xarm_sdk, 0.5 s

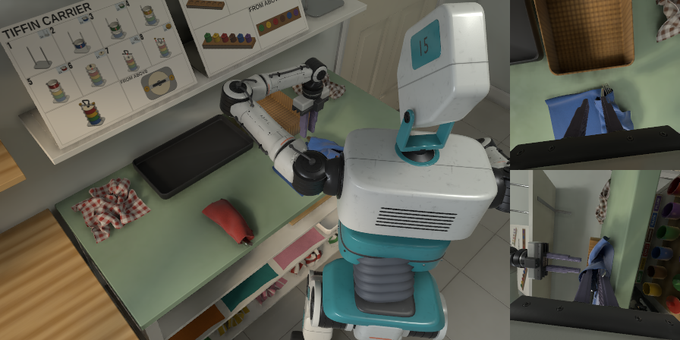R 411 133 808, 68 73 0, -1 0 -100, 14. L 476 238 869, 0 0 -100, 73 -68 0, 30. Base. Camera -703 302 1942, 67 7 -74, 11 -99 0
right.set_servo_cartesian([411.4, 133.3, 807.7, -90.2, 0.6, -43.0])
right.set_gripper_position(93)
left.set_servo_cartesian([476.0, 237.6, 869.4, 179.8, 0.0, 46.9])
left.set_gripper_position(198)
base.move(0.0, 0.0, 0.0)

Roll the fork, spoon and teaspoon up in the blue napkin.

right.set_servo_cartesian([408.0, 136.1, 807.7, -89.9, -19.2, -42.9])
right.set_gripper_position(60)
left.set_servo_cartesian([475.7, 237.7, 869.5, 179.8, 0.0, 46.9])
